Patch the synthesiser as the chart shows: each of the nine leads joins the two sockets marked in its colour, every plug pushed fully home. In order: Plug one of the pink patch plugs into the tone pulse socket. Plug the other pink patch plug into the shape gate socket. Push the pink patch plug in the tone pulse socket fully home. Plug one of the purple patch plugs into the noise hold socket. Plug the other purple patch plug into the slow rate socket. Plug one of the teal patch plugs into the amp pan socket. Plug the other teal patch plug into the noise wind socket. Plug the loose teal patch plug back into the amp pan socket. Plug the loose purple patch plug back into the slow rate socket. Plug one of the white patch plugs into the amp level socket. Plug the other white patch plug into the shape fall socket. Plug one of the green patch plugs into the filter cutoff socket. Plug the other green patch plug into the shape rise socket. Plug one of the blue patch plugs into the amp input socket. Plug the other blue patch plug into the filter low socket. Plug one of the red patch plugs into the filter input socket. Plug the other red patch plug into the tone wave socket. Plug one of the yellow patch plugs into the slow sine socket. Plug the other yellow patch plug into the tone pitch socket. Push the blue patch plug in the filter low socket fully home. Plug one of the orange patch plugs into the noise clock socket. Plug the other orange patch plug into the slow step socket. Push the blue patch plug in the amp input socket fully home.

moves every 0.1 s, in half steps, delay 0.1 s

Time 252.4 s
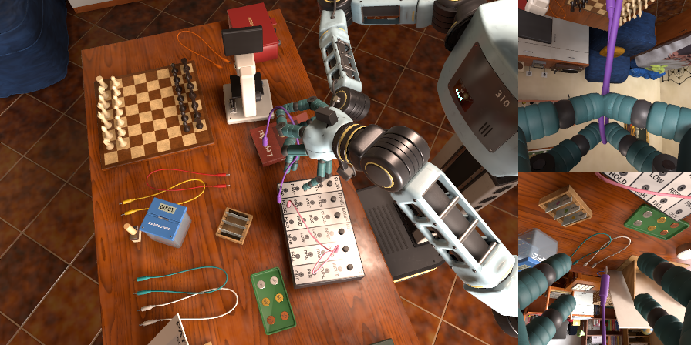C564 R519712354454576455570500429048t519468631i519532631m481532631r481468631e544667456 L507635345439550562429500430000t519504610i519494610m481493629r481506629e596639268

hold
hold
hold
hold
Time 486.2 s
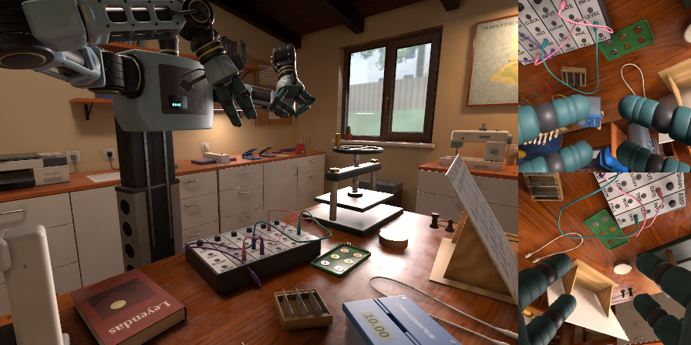C510 R493499411543590508482500598047t519468631i519531631m481532631r481468631e404466372 L530499468510590457597500525016t519516607i519484607m481485607r481516607e530483560

hold
hold
hold
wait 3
B498499496
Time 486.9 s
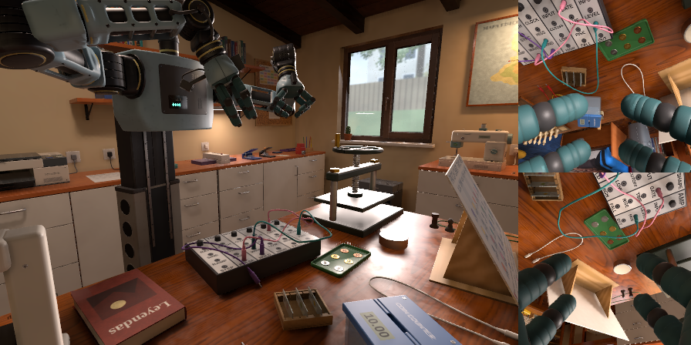C510 R493499411543590508482500598047t519468631i519531631m481532631r481468631e404466372 L530499468510590457597500525020t519518609i519482609m481483609r481518609e530483560

B493495484
L496498502 B485490467
R490496499 B478486451
R486496497 B473483439
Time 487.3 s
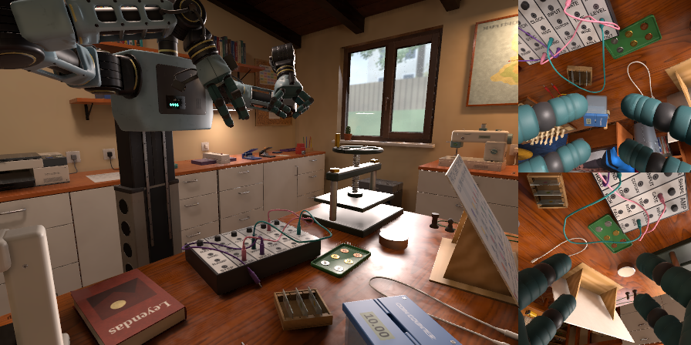C510 R487499408543590506487500599047t519468631i519531631m481532631r481468631e394465373 L526499463508590457598501520020t519518609i519482609m481483609r481518609e529483555

B470481433
B470481433
B472483439
L504502504500500500500 B477486449
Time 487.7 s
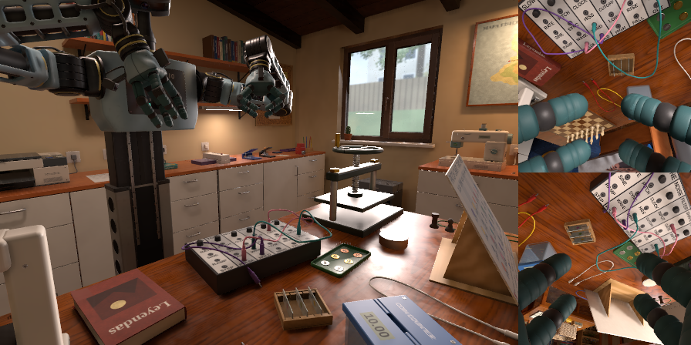C510 R452499397544590498506500600047t519468631i519531631m481532631r481468631e356465380 L501498444500590456600500501020t519518609i519482609m481483609r481518609e524483534

B484490464
B492495481
hold
hold
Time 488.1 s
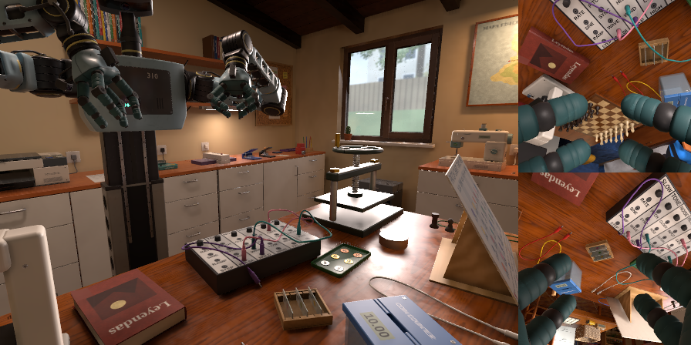C510 R432499395544590493517500599047t519468631i519531631m481532631r481468631e335466388 L486498436496590456599500490020t519518609i519482609m481483609r481518609e518483522

hold
hold
hold
hold
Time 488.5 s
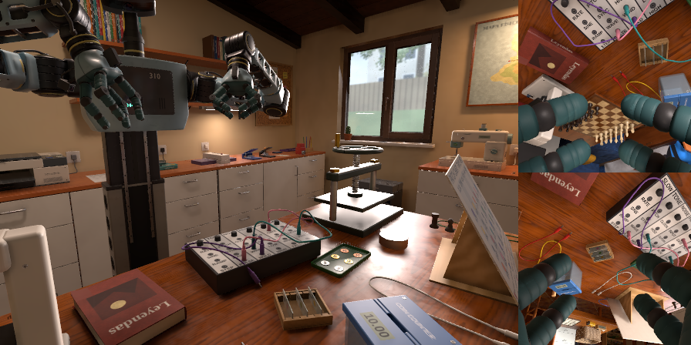C510 R433499395543590493517500599047t519468631i519531631m481532631r481468631e335466388 L487499436495590456599500490020t519518609i519482609m481483609r481518609e518483522

hold
hold
hold
hold
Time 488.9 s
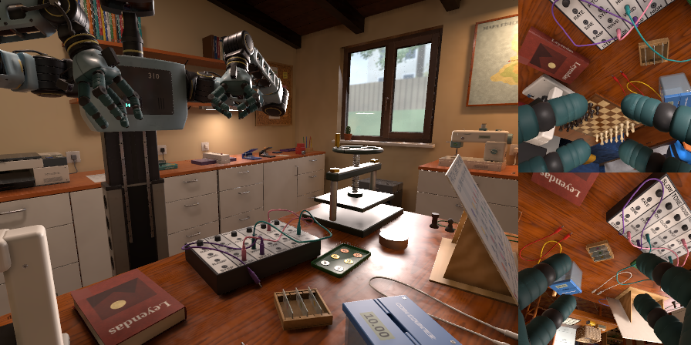C510 R433499395543590493517500599047t519468631i519531631m481532631r481468631e335466388 L487499436495590456599500490020t519518609i519482609m481483609r481518609e518483522

hold
L470516476514488501500
L442536451528474504500
L418550429541466505500e464494340
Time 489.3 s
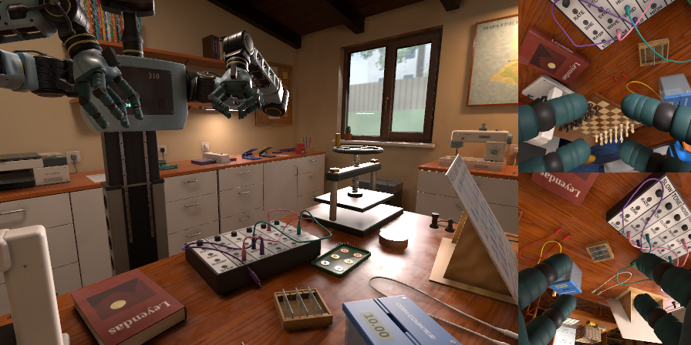C510 R433499395543590493517500599047t519468631i519531631m481532631r481468631e335465388 L486499435496590458600501492020t519518609i519482609m481483609r481518609e518483520

L409554422544462502500e454470343
L407554424544462502500e443452352
L412556429542462502500e432450365
L427566440534468501500e435472395
